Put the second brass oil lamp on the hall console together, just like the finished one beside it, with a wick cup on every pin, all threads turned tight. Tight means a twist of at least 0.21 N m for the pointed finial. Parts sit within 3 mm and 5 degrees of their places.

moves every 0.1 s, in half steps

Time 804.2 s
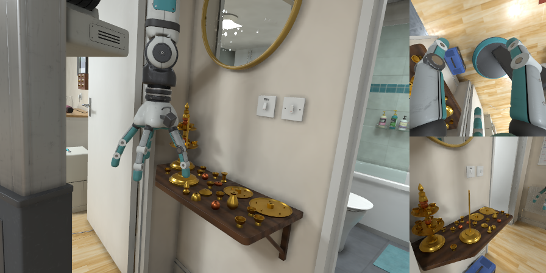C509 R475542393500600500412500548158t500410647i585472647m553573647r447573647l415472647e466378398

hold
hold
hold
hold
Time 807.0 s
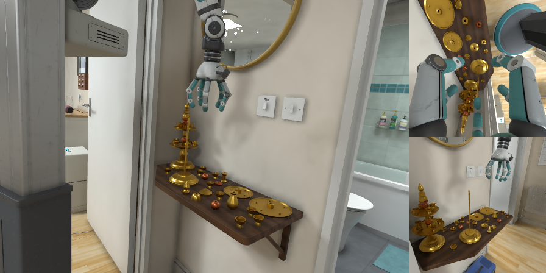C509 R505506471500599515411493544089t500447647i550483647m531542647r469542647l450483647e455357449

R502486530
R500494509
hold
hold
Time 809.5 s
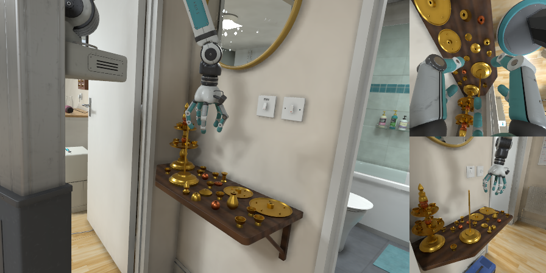C509 R505527475501599517410493544089t500447647i550483647m531542647r469542647l450483647e455377450

R499538498e500542500
R497538499e500542500
R497542499e502542499
R497540499e500542500
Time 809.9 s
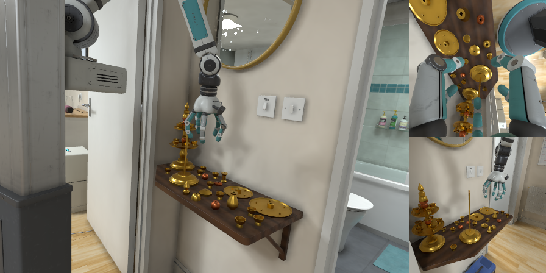C509 R505536475501599517410493544089t500447647i550483647m531542647r469542647l450483647e455386450

R499540498e500542500
R499538498e500540500
R499536498e500540500
R498538501e500540500
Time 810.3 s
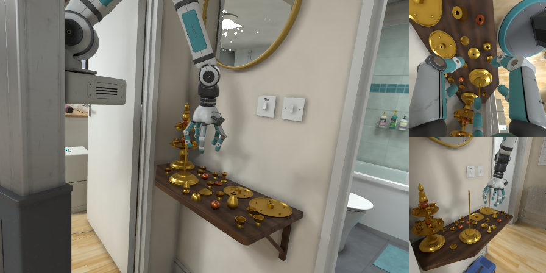C509 R505543475501599517410493544089t500447647i550483647m531542647r469542647l450483647e455395450

R498538501e498540501
R497540499e500542500
R499538498e499542498
R499540498e500542500
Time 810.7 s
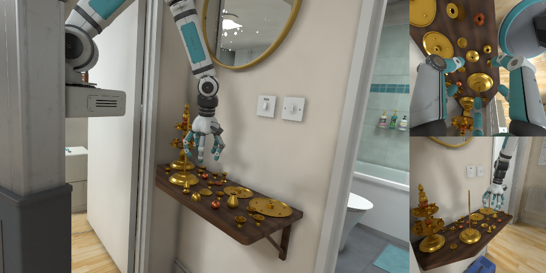C509 R505552475501599517410493544089t500447647i550483647m531542647r469542647l450483647e455404450

R499538498e500542500
R497540499e500540500
R497538499e500540500
R497536499e499540498
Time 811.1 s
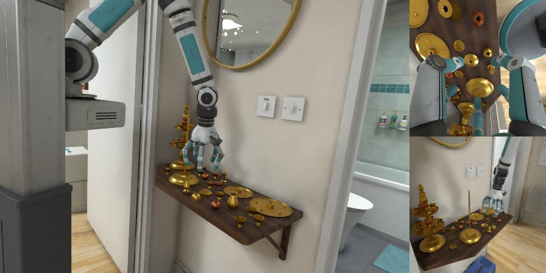C509 R505562475501599517410493544089t500447647i550483647m531542647r469542647l450483647e455413450

R499530498e495536498
R499522498e492530497
R500512500e495518498
hold
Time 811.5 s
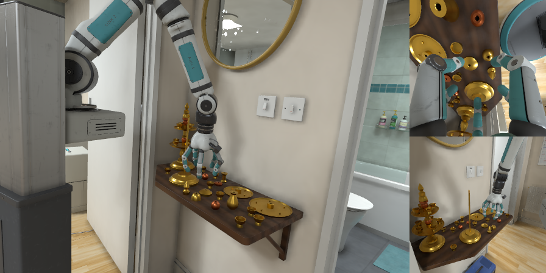C509 R505567475501599517410493544089t500447647i550483647m531542647r469542647l450483647e453419450

hold
hold
hold
R503512507496494500500t500501500i499501500m499499500r501499500l501501500
R510524517491486500500t500505500i496502500m497496500r503496500l504502500
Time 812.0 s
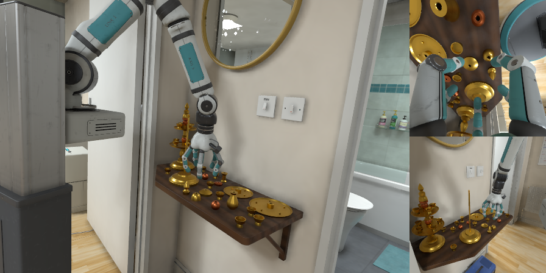C509 R506567475501599517410494543089t500447647i550483647m531542647r469542647l450483647e454419450

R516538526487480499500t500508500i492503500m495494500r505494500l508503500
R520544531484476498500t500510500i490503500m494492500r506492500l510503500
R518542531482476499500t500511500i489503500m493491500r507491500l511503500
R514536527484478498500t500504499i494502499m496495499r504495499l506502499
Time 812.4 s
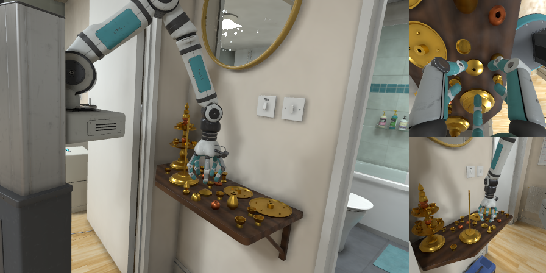C509 R510577482499600504404498527069t500457647i541487647m525535647r475535647l459487647e461427459

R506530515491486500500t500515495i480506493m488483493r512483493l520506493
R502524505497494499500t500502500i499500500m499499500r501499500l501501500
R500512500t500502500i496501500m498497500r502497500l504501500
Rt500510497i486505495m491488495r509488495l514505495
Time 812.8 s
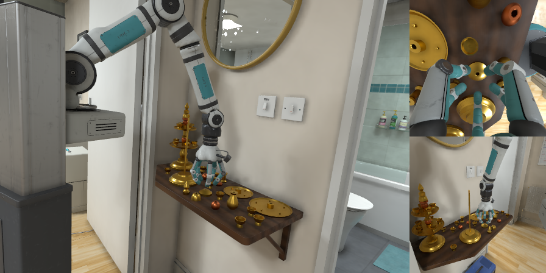C509 R511582484500600500402500521053t500464645i533489645m520527645r480527645l468490645e464432463

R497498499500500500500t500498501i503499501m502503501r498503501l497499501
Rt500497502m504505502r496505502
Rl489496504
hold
